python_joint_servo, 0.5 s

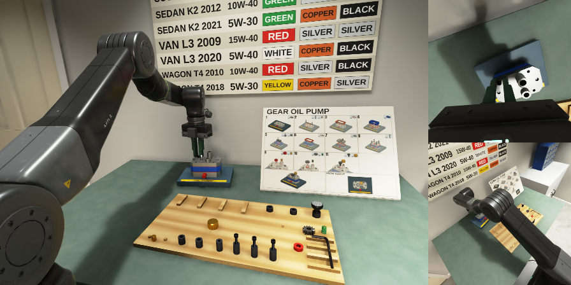R joints -4 69 35 0 77 17, 786 -9 95, 0 1 -100, -22 -98 -1, 15. Torso joints 529. Base. Camera -94 -308 410, 93 25 -28, 24 -97 -5
arm.servo_j([-0.076, 1.197, 0.607, 0.006, 1.337, 0.291])
arm.gripper.move(0.015)
torso.move(0.529)
base.move(0.000, 0.000, 0.000)

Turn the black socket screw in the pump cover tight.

arm.servo_j([-0.076, 1.201, 0.599, 0.006, 1.346, -0.819])
